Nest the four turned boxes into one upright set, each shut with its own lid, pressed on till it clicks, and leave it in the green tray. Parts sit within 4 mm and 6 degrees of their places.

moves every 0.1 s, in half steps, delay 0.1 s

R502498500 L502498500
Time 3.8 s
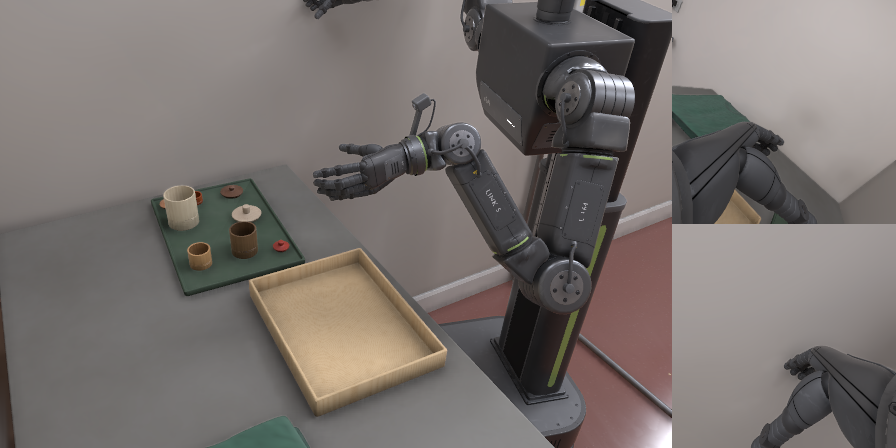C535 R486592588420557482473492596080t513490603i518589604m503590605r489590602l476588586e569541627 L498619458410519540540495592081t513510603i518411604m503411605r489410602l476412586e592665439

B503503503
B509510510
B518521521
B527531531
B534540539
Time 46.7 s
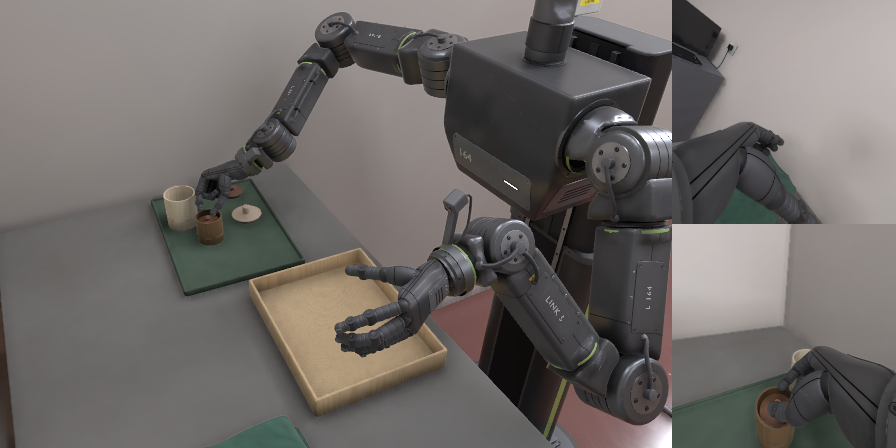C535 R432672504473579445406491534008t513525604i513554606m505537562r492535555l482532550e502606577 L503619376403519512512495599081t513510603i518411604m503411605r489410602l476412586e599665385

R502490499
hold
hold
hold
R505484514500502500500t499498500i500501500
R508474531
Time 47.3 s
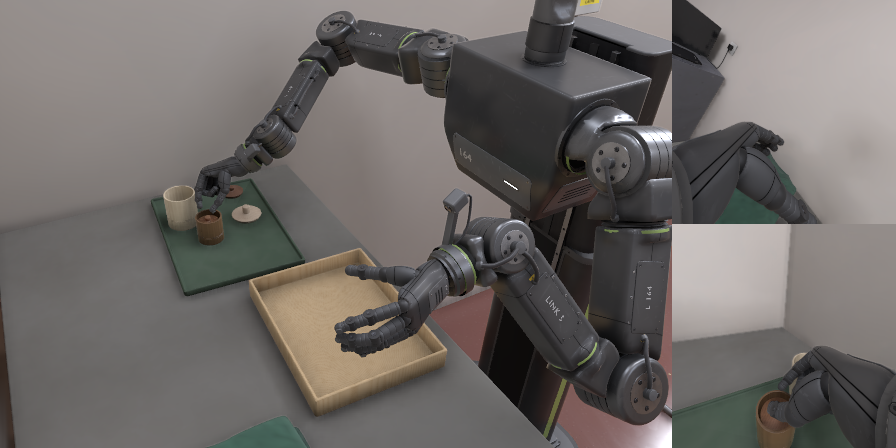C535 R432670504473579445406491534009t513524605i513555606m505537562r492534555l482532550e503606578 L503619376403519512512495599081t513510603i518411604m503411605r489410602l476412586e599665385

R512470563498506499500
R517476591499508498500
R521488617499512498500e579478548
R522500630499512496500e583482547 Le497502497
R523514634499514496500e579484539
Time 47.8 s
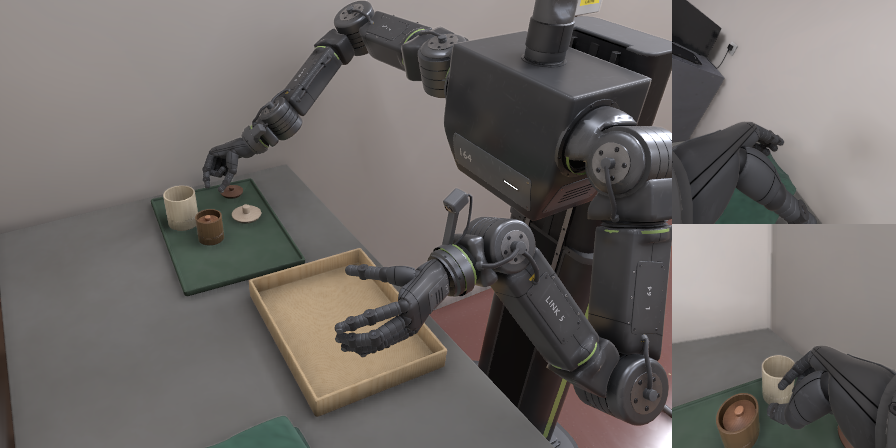C535 R435666523471579446409493540010t512523605i513555606m505537562r492534555l482532550e516602587 L503619376403519512512495599081t513510603i518411604m503411605r489410602l476412586e599666385

R521522632499514496500e570488533
R521530623501514496500e558492523
R519536610501512496500
R513542584501508498500
R508544558501506498500
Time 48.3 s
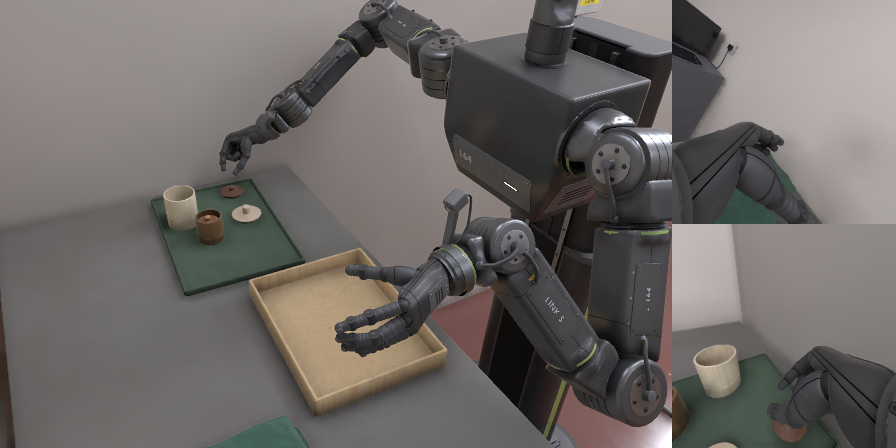C535 R439673548468580449412496548010t512523605i513555606m505537562r492534555l482532550e528600592 L503619376403519512512495599081t513510603i518411604m503411605r489410602l476412586e599666385

R503538530
R501528513
R499516502
hold
hold
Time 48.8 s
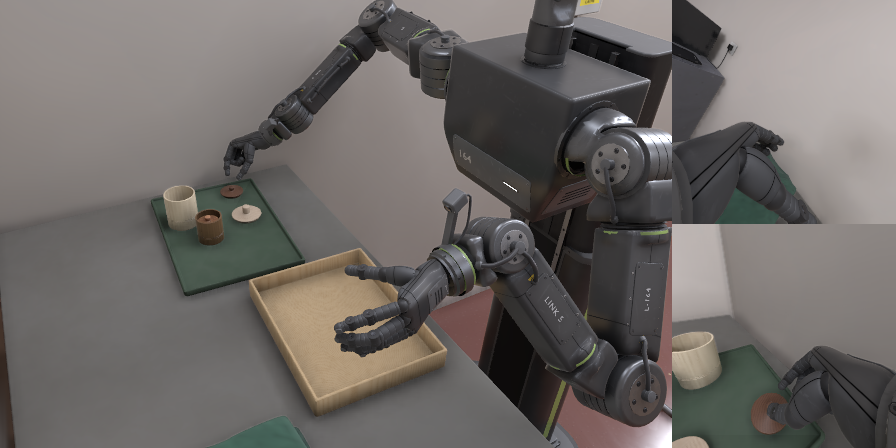C535 R438679552468580449413496549010t512523605i513555606m505537562r492534555l482532550e527602592 L503619376403519512512495599081t513510603i518411604m503411605r489410602l476412586e599666385

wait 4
R505498497
hold
hold
R502498499
hold
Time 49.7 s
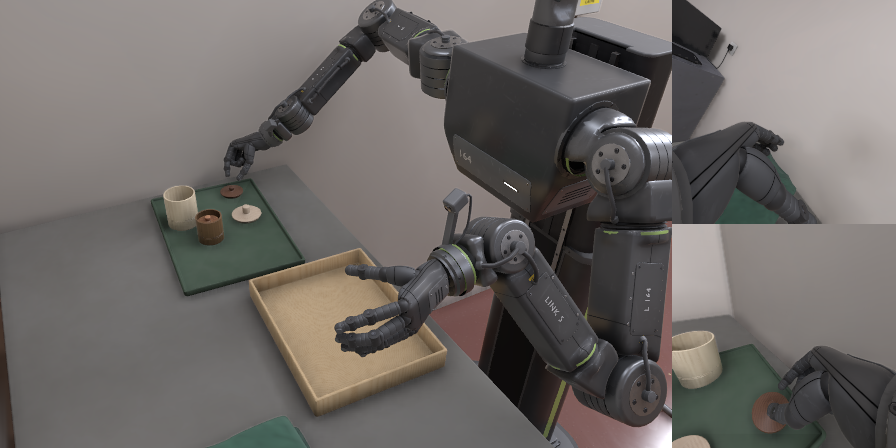C535 R438679551468580449413496549010t512523605i513555606m505537562r492534555l482532550e527602591 L503619376403519512512495599081t513510603i518411604m503411605r489410602l476412586e599666385

hold
R501506498
R499514496
R496522493499500502500
R496524493
R496524493
R498520493
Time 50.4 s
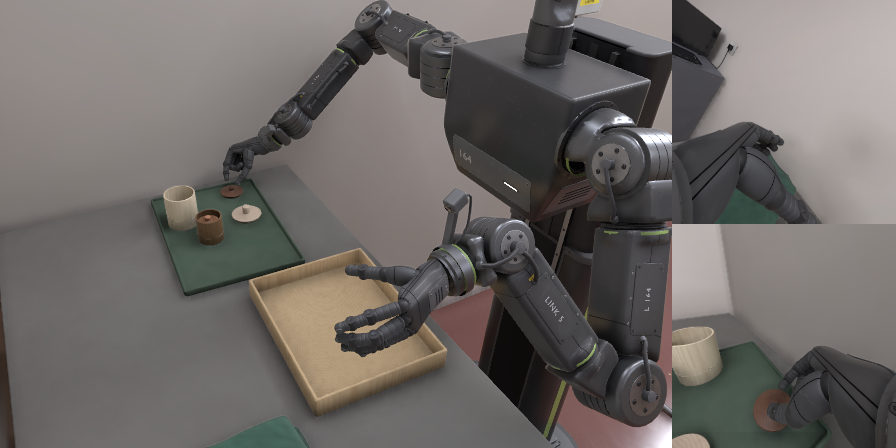C535 R437683550467580449413496549010t512523605i513555606m505537562r492534555l482532550e523604590 L503619376403519512512495599081t513510603i518411604m503411605r489410602l476412586e599666385

R499514496
R501508496
R501504496
R501502498
hold
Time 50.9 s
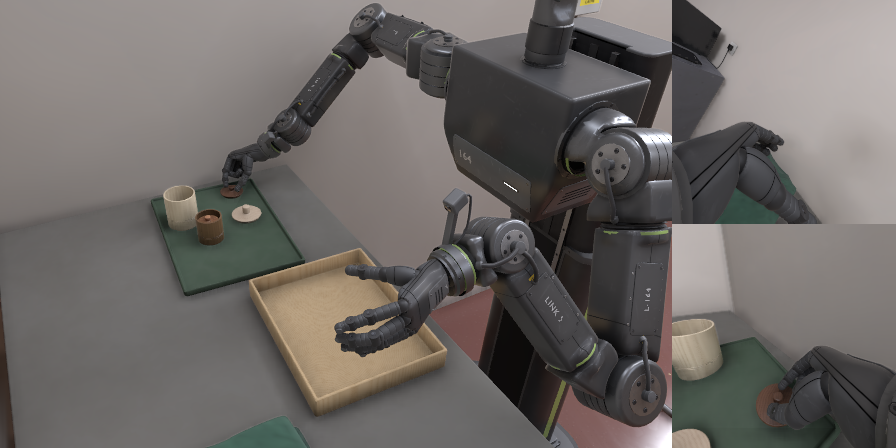C535 R437686549467580449413496549010t513523605i513555606m505537562r492534555l482532550e521605589 L503619376403519512512495599081t513510603i518411604m503411605r489410602l476412586e599666385

hold
hold
Rt500503500i500496500
Rt499505500i500494500
Rt499505500i500494500
Rt499505500
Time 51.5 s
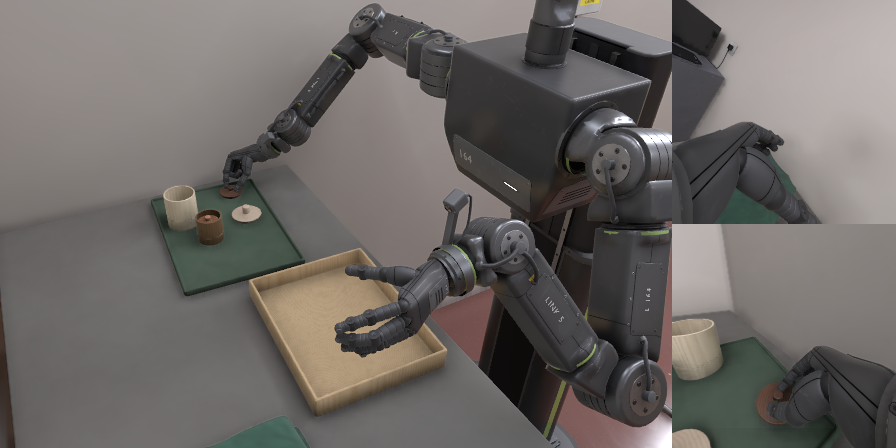C535 R437686549467580449413496549004t514527605i513551606m505537562r492534555l482532550e521605589 L503619376403519512512495599081t513510603i518411604m503411605r489410602l476412586e599666385

Rt499505500i500499499
Rt499502499i501495498
Rt500506497i502490497m500500499r500500499l500501499
Rt500510496i502486496m500500497r500500497l501500498
R502498499t500509497i502490497l501500498
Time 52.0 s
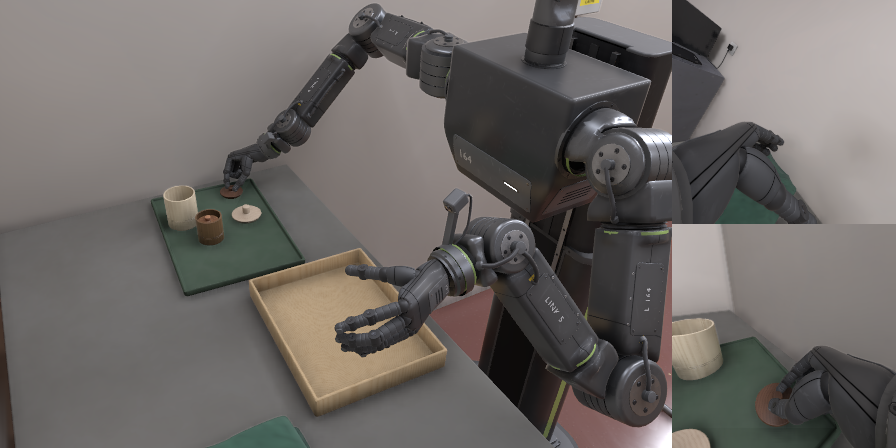C535 R437686549467580449413496549002t514528604i513549605m506537561r492534554l482533549e521605589 L503619376403519512512495599081t513510603i518411604m503411605r489410602l476412586e599666385

Rt500506498i501494498m500500497r500500498l501500498
Rt500505499i501495499m500500497r500500498l500500498
hold
Rr500501498l500501499
hold
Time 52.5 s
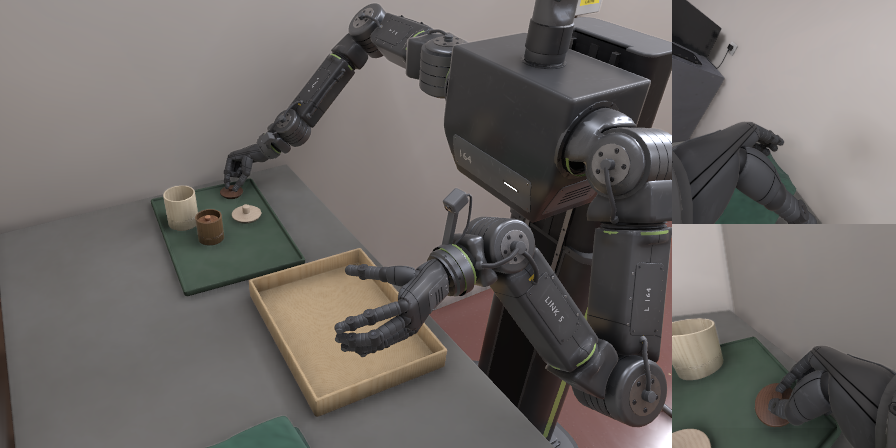C535 R437686549467580449413496549003t514528604i514549606m506537557r492535550l482534546e521605589 L503619376403519512512495599081t513510603i518411604m503411605r489410602l476412586e599666385

hold
R502480494
R502460486500498500500
R499438458500494500500
R494428430500488500500
R491428400500482500500
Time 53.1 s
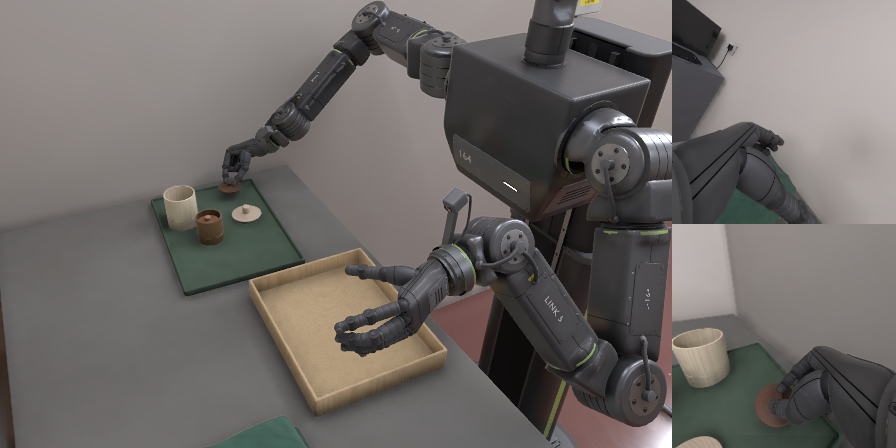C535 R436678544469580448412496547003t513527604i514549606m506537557r492535550l482534546e523603590 L503619376403519512512495599081t513510603i518411604m503411605r489410602l476412586e599666385

R487434383500478500500t501506498i501494498
R486442372500476500500t501507498i501493497m500500499l500500499
R487450368500474500500t501508498i501492497m500500498r500500499
R488460373500476500500t501510497i501491497m500500498r500501498l500501499
R489474383500480500500t501511497i501490497m500500498l500501499
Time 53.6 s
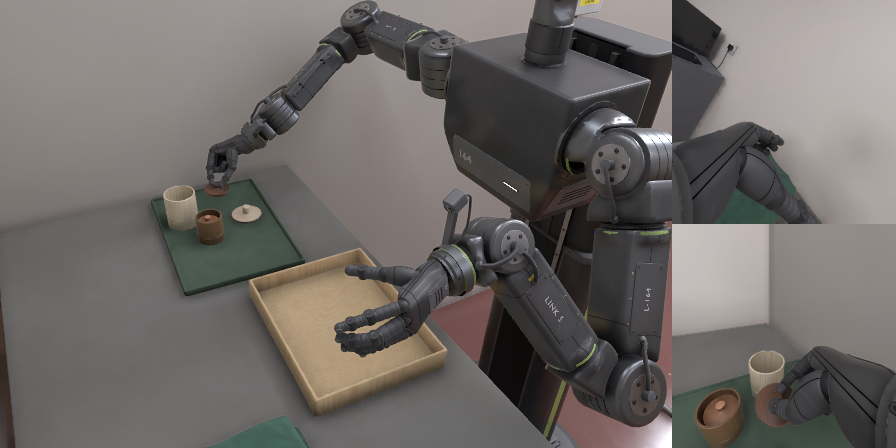C535 R433666516479580444405496530002t514528604i514549606m506537555r492535549l482534544e513603586 L503619376403519512511495599081t513510603i518411604m503411605r489410602l476412586e599666385

R492492403498486499500m500501498r499501498l500501499
R495508426498490501500t501509497i501491497l500500499e449506466
R498518454t501505498i501494498e463504474
R500520477t501504499i501495498m500499501r500499501l500499501e476502481
R502514492500498500500t501505499m500499502r500499502
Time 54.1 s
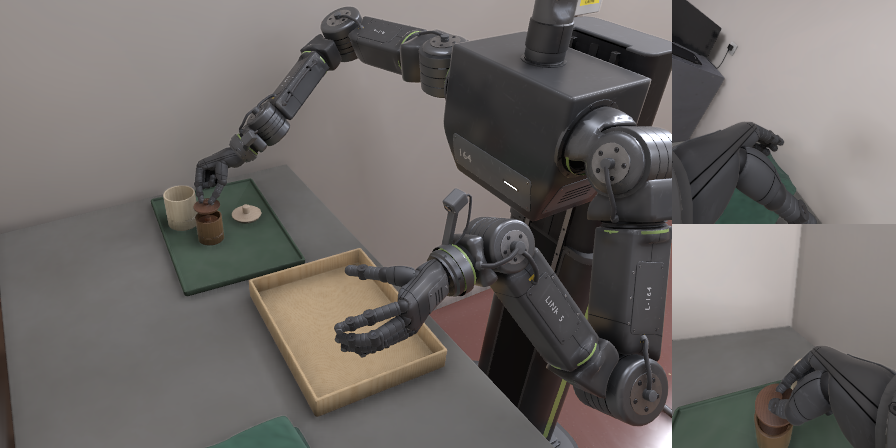C535 R432668504482580442403496525003t514527604i513549606m506538554r491536548l482535544e504604579 L503619376403519512512495599081t513510603i518411604m503411605r489410602l476412586e599665385

Rm500499502
Rm500500502r500500502l501500501
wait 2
R502504501
R501510502502502501500
R501514502
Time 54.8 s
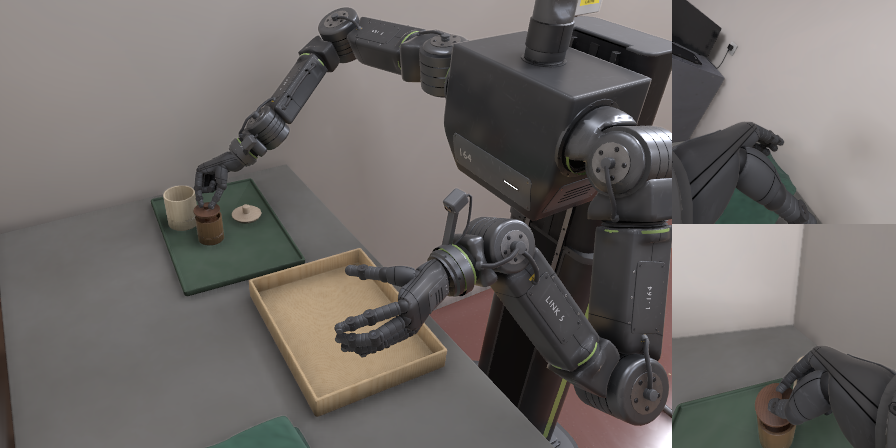C535 R432669504482580442403496524003t514528605i513549605m506537557r491535550l482534545e503605579 L503619376403519512512495599081t513510603i518411604m503411605r489410602l476412586e599665385

R501512502
R502512501
R504510501
R504512499
R504512499t501506498
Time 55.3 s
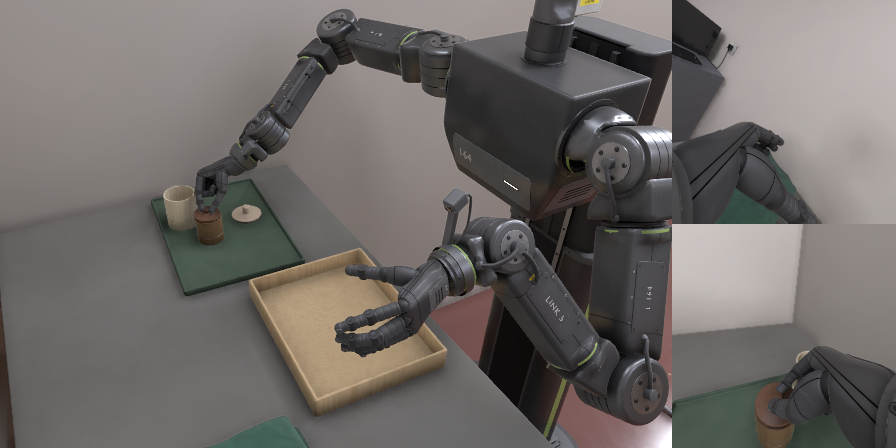C535 R432672504482580443403496525003t514527605i514548605m506537557r491535550l482534545e503605578 L503619376403519512512495599081t513510603i518411604m503411605r489410602l476412586e599665385

R502516501t501508498i500495499
R500516500t500506499
R500520500t499506498i501494498r500500499
R500522500t499507498i501493498m500500499
R501522498t498508498i501491497m500500498r500501498l500500499
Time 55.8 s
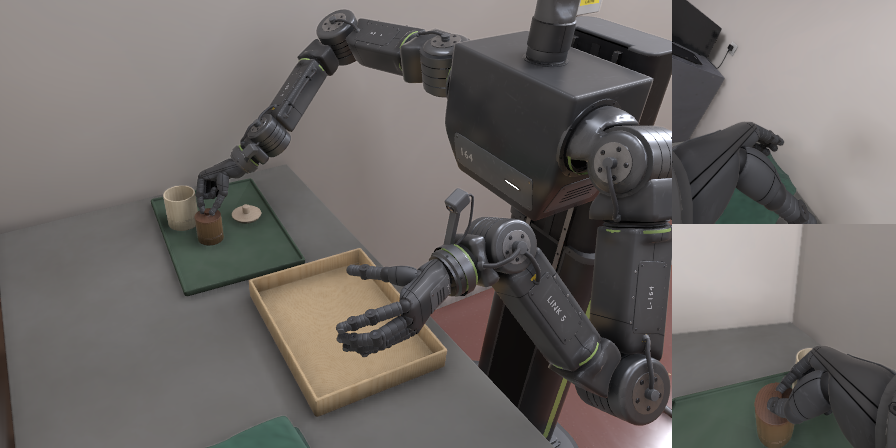C535 R432673504481580443403495525002t516528604i514549606m506537556r491535550l482534545e502606577 L504619376403518512512495599081t513510603i518411604m503411605r489410602l476412586e599665385

R501520498t498509497i501490496
R501510498t497510497i501489496m500500498r500501498l500501498
R501500498
R501490498t498510497m500501498
R501482498r500500499
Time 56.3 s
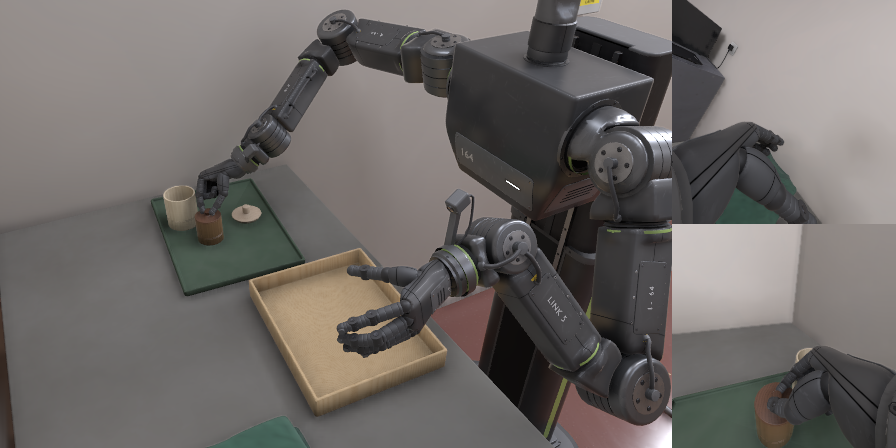C535 R432673504481580443403495525002t515528604i513549605m506537554r492536548l482535543e502606578 L503619376403519512512495599081t513510603i518411604m503411605r489410602l476412586e599665385

R502478499
R504476501t500507498i501492498
R504482501t501504499i501495499m500499501r500500501l500500501
Rm500499503r500499502l500499502
Ri501494498r500499502
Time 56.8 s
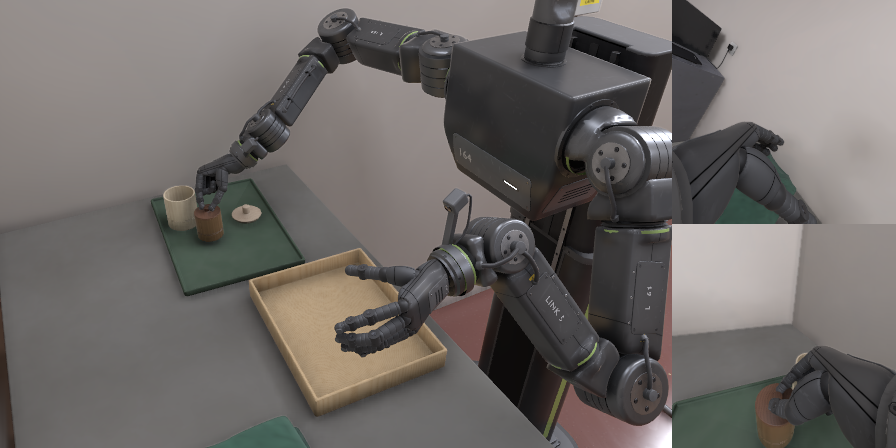C535 R432670504482580443403496525003t514528604i513549606m506538553r492536548l482535544e503605579 L503619376403519512512495599081t513510603i518411604m503411605r489410602l476412586e599665385

Rt501506499i501493498
Rt501507498i501492497
Rt501509497i501492497
Rt501510497i501491497m500500499r500501499l501501499
Rt501510497i502490497m500500498r500501498
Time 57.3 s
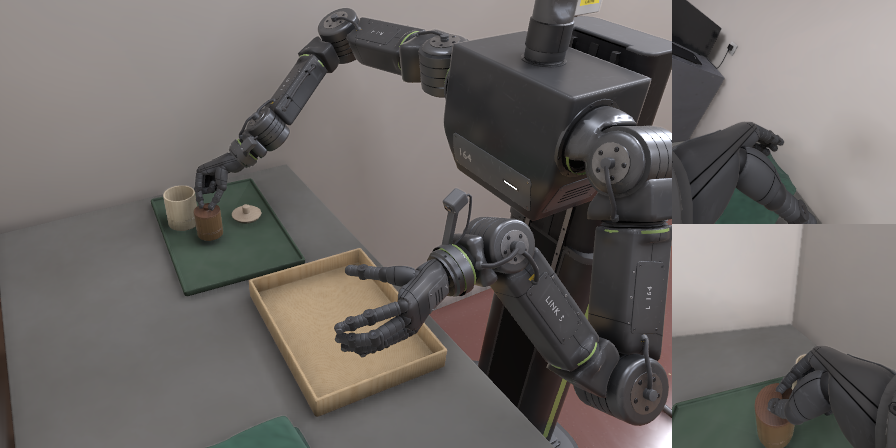C535 R432670504482580443403496525002t514528604i513549605m506537556r492535549l482534545e503605579 L503619376403519512512495599081t513510603i518411604m503411605r489410602l476412586e599665385

Rt501510497i502489496l500501498
hold
Rm500501499
hold
R502496499
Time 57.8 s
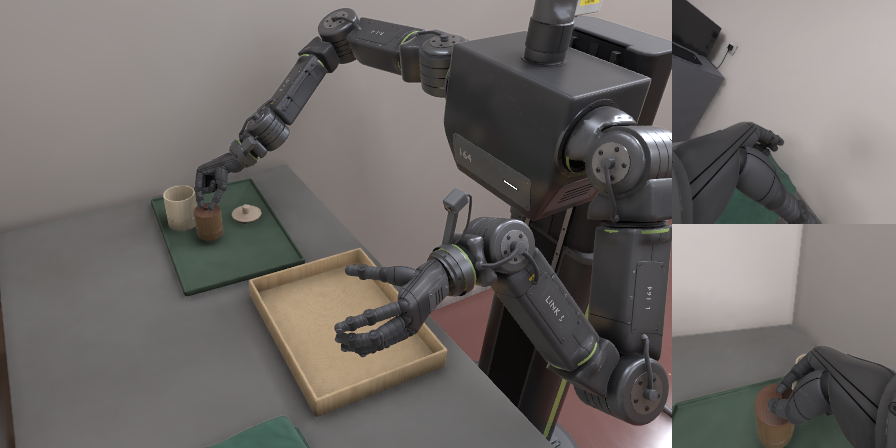C535 R432670504482580443403496525003t514528604i514548605m506538553r492536547l482535543e503605579 L503619376403519512512495599081t513510603i518411604m503411605r489410602l476412586e599665385

R502482499
R502464499
R504438501
R504418501
R496410507500502500500t502511497
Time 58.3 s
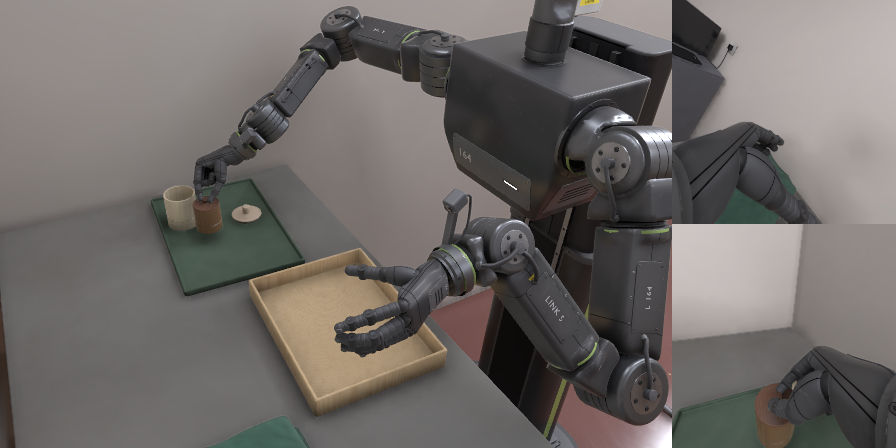C535 R432662504482580443403496525003t514528604i514548605m506538553r492536547l482535543e506603581 L503619376403519512512495599081t513510603i518411604m503411605r489410602l476412586e599665385

R486414513500506500500
R465428530498512499500
R445442545498516499500
R431462556498518501500
R431480558499518502500
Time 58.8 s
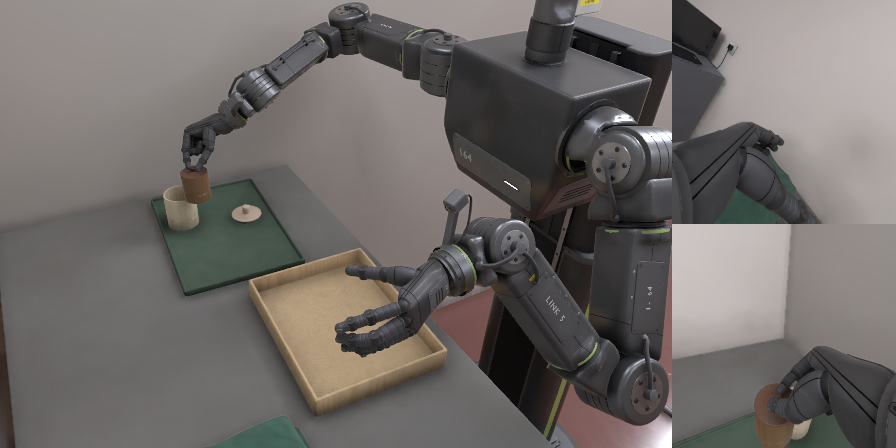C535 R424648511478580444406496533003t515528605i514548605m506538553r492536547l482535543e507601582 L503619376403519512512495599081t513510603i518411604m503411605r489410602l476412586e599665385

R441500551499516502500
R457514538500512500500
R473520524
R489518512
R499512504t502508498i501493498
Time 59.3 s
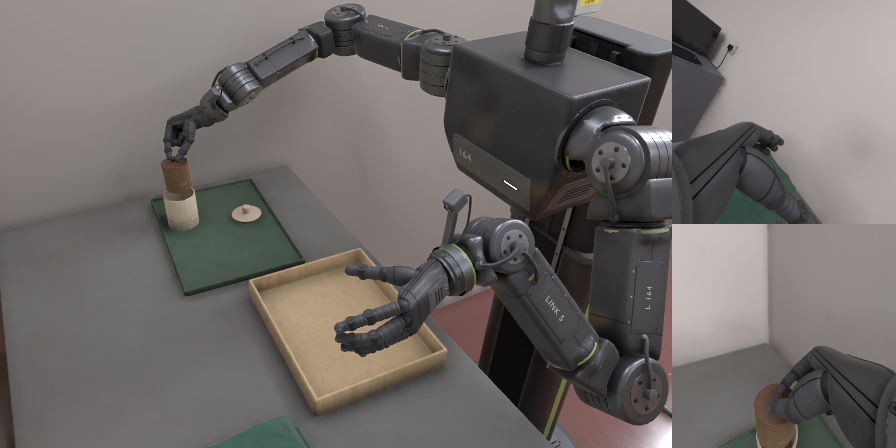C535 R414650519473580446408497540003t515528605i514548605m506538553r492536547l482535543e505602580 L503619376403519512512495599081t513510603i518411604m503411605r489410602l476412586e599665385

Rt500505499i500496499m500499501l501499501
Rm500499502r500499502l501499502
Rm500499503
hold
hold
